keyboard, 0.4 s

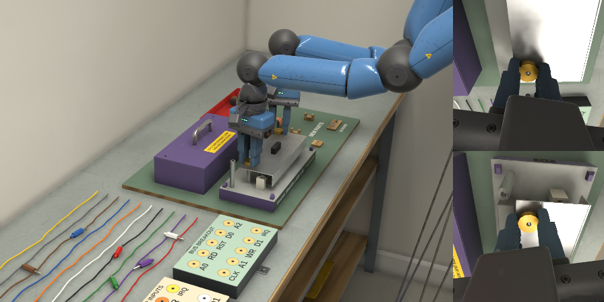R 152 764 1655, 0 100 0, 98 0 -17, 24. L 72 764 1483, 0 100 0, 79 0 -62, 22. Base. Camera 873, 1 45 89, 100 -2 0

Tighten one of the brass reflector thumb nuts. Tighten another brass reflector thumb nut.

R> z12 L> a1 s1 z14
